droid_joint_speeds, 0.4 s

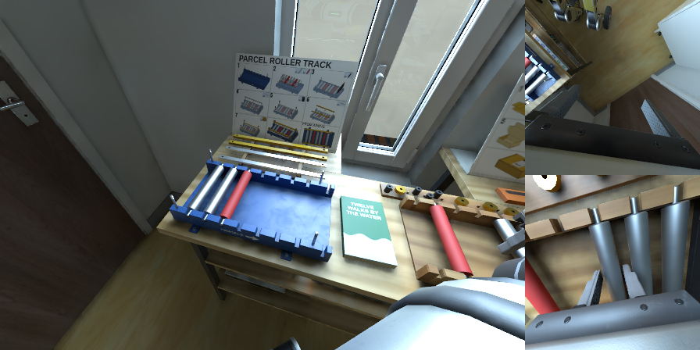R joints 100 136 -106 99 -99 83 5, 75 -622 36, 0 0 -100, -65 -76 0, 37. L joints 151 63 -123 103 -60 107 -143, 360 329 340, 0 0 -100, 0 100 0, 110. Torso joints 421. Base. Head -23 44. Camera 116 -32 448, 67 -28 -69, -39 -92 0

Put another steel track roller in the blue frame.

[0.00, 0.00, -0.01, 0.01, 0.00, -0.01, 0.01, 1.00, 0.00, 0.00, 0.00, 0.00, 0.00, 0.00, 0.00, 0.00, 0.000, 0.000, 0.000, 0.000, 0.00, 0.00]
